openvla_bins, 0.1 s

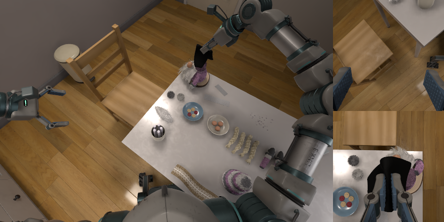R 164 -266 624, -44 13 89, 53 -76 38, 7. L -341 -9 497, 51 5 86, 22 96 -18, 96. Base. Camera 706, 0 -43 -90

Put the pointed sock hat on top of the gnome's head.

133 123 135 128 128 128 12 128 128 128 128 128 128 255 128 128 128
